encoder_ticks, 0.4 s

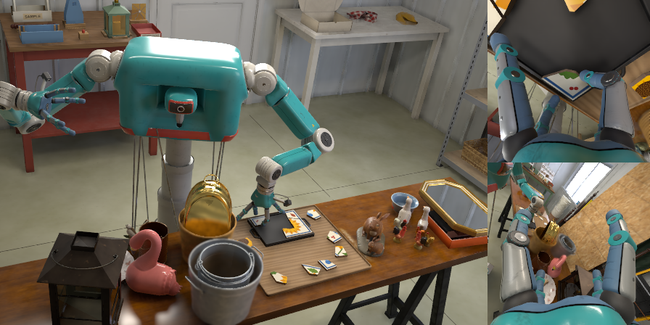R joints 8 49 26 116 132 -78 48, 352 -310 439, 20 98 -7, 98 -20 -5, 126, tips 0 -73 123, 72 0 123, 0 72 123, -72 0 123. L joints 6 50 -33 124 -133 96 68, 271 306 34, -7 -2 -100, 94 34 -7, 48, tips 0 31 123, 92 0 112, 0 -30 123, -94 0 110. Torso joints 499. Base. Camera 1856 43 1215, -85 10 -51, 5 99 11
2142,2611,2346,3366,3545,1156,2595,126,0,-73,123,72,0,123,0,72,123,-72,0,123,2118,2613,1675,3455,536,3143,2823,48,0,31,123,92,0,112,0,-30,123,-94,0,110,499,0,0,2048

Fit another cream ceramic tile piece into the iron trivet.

2142,2611,2346,3366,3545,1156,2596,126,0,-73,123,72,0,123,0,72,123,-72,0,123,2117,2642,1731,3476,582,3165,2856,48,0,31,123,95,0,109,0,-30,123,-96,0,108,499,0,0,2048
